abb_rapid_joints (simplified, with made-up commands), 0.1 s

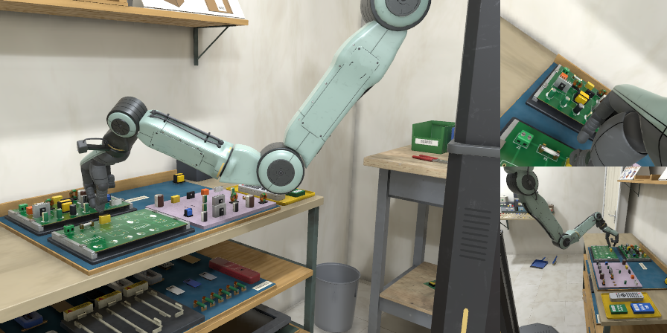R joints -28 27 87 -30 -85 43, 700 228 85, 7 -3 -100, 94 -34 8, 4, tips 20 40 149, 21 73 150, 8 52 89, -13 49 80. Torso joints 678. Base. Camera -158 1022 418, 47 -86 -21, -87 -49 1
MoveAbsJ [-28.1,27.2,87.1,-29.7,-84.7,43.2], v10, fine, tool0;
g_MoveTo 3.6;
Set_thumb [20.3,39.7,148.9];
Set_index [21.3,72.5,150.1];
Set_middle [8.2,52.3,89.3];
Set_ring [-13.4,48.6,79.8];
Set_torso [678.0];
Set_base [0.0,0.0,0.0];

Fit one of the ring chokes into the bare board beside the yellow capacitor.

MoveAbsJ [-24.5,21.8,97.3,-27.2,-86.8,37.3], v500, fine, tool0;
g_MoveTo 7.8;
Set_thumb [19.7,36.8,148.9];
Set_index [21.3,75.2,150.1];
Set_middle [8.2,52.5,88.8];
Set_ring [-13.3,48.6,79.3];
Set_base [-0.1,0.0,0.0];
